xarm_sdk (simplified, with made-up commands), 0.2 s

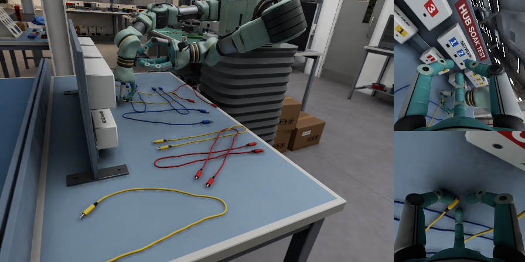R 617 19 3, 16 -7 -98, -16 -99 4, 26, tips 0 -21 133, 18 10 133, -18 10 133. L 570 217 217, 98 -14 -11, 11 -1 99, 25, tips 0 21 146, 18 -10 146, -18 -10 146. Base. Camera 766 1017 384, -41 -79 -46, -90 42 8
right.set_servo_cartesian([616.6, 18.9, 3.0, 177.4, -9.6, -8.8])
right.set_gripper_position(154)
right.move_thumb(0.0, -20.9, 132.8)
right.move_index(18.2, 10.4, 132.6)
right.move_middle(-18.2, 10.2, 132.7)
left.set_servo_cartesian([570.2, 217.5, 216.7, 96.1, 0.0, 82.0])
left.set_gripper_position(149)
left.move_thumb(0.0, 20.8, 146.3)
left.move_index(17.6, -10.4, 146.2)
left.move_middle(-17.5, -10.1, 146.4)
base.move(0.0, 0.0, 0.0)

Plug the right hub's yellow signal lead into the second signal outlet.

right.set_servo_cartesian([617.3, 19.1, 1.4, 177.5, -9.7, -8.8])
right.set_gripper_position(97)
right.move_thumb(0.0, -14.9, 132.9)
right.move_index(14.2, 8.4, 132.6)
right.move_middle(-14.2, 8.2, 132.7)
left.set_servo_cartesian([570.2, 217.6, 216.7, 96.1, 0.1, 82.0])
left.set_gripper_position(151)
left.move_thumb(0.0, 20.3, 146.3)
left.move_index(17.7, -10.4, 146.1)
left.move_middle(-17.5, -10.6, 146.1)
